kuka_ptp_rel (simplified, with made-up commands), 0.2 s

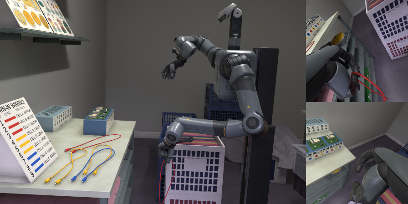R joints 94 92 -70 143 -101 95 -46, 398 -178 1143, 24 23 -94, 54 -84 -6, 10, tips 17 28 108, 26 65 109, 6 43 75, -13 40 67. L joints -19 36 -19 120 56 -58 -48, 363 180 758, 2 -7 -100, -42 90 -7, 0, tips 14 -43 107, 24 -48 108, 6 -45 63, -14 -43 56. Torso joints 707. Base. Camera 312 1726 1307, 8 -98 -16, -99 -9 4

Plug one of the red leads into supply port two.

R: PTP_REL {A1 -15.85, A2 2.29, A3 16.92, A4 -0.02, A5 -0.40, A6 2.46, A7 -3.42}
R: GRIP(10.3)
L: PTP_REL {A1 -0.91, A2 1.09, A3 2.11, A4 2.89, A5 1.30, A6 -1.19, A7 1.15}
